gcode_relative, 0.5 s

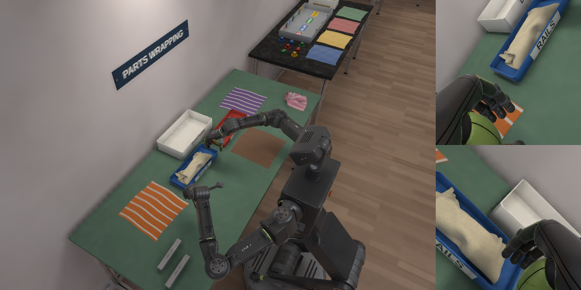R 576 -82 138, 1 1 -100, 99 17 1, 59, tips 8 -1 124, 21 72 125, 4 72 125, -13 72 122, -28 70 110. L 464 240 129, -1 0 -100, -86 50 1, 38, tips 15 -20 124, 21 -73 125, 4 -73 125, -12 -74 121, -27 -76 109. Base. Camera -79 890 1407, 37 -58 -73, -85 -53 -1

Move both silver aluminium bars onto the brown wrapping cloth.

T1 G91 G1 X0.3 Y-0.4 Z0.0 A0.0 B0.0 C0.0 S58.4
T2 G91 G1 X-0.9 Y21.2 Z-1.3 A-0.1 B0.1 C2.2 S50.3
T2 M100 (thumb) 0.0 5.3 -0.1
T2 M100 (index) 0.0 -6.3 -0.1
T2 M100 (middle) -0.3 -6.3 0.1
T2 M100 (ring) 0.0 -5.9 0.0
T2 M100 (little) -0.2 -6.4 0.2
